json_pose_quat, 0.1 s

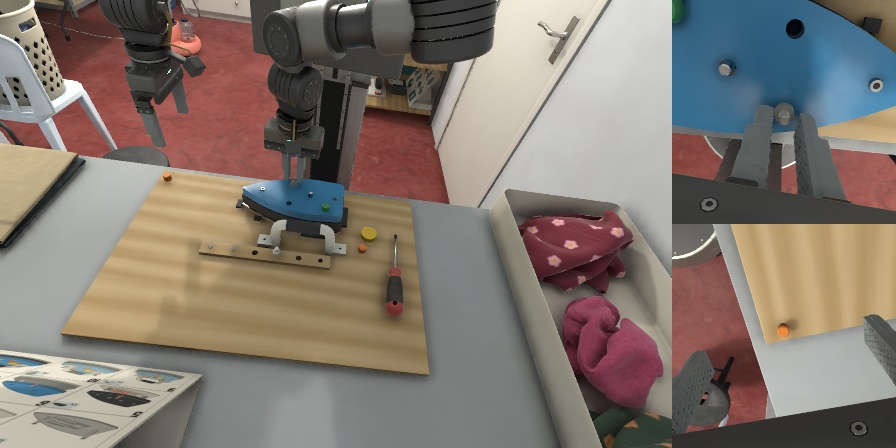R 391 -260 964, 0 0 -100, 99 11 0, 110. L 373 -11 878, 0 0 -100, 0 -100 0, 17. Camera 917 126 1367, -66 -3 -75, -17 98 11
{"right": {"position": [0.391, -0.260, 0.964], "rotation": [0.001, -0.666, -0.746, -0.001], "gripper": 0.110}, "left": {"position": [0.373, -0.011, 0.878], "rotation": [0.001, 1.000, -0.001, 0.000], "gripper": 0.017}}

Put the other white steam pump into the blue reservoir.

{"right": {"position": [0.390, -0.260, 0.964], "rotation": [0.000, -0.666, -0.746, -0.001]}, "left": {"position": [0.396, -0.010, 0.899], "gripper": 0.020}}
